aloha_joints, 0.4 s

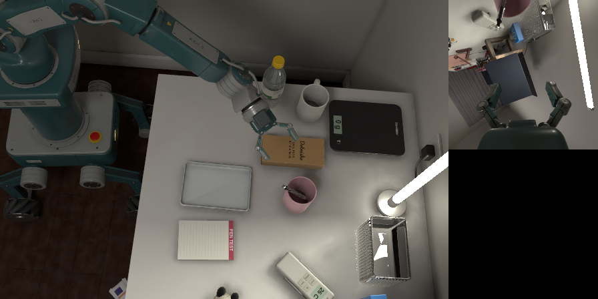R joints 19 48 76 -108 35 -39, 709 -358 243, 55 -77 -32, 83 48 29, 70. Base. Camera 526 -779 1239, 4 39 -92, 100 -4 3
[0.340, 0.831, 1.330, -1.877, 0.605, -0.681, 1.00, 0.000, 0.000, 0.000]

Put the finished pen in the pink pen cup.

[0.338, 0.810, 1.338, -1.830, 0.592, -0.721, 1.00, 0.000, 0.000, 0.000]
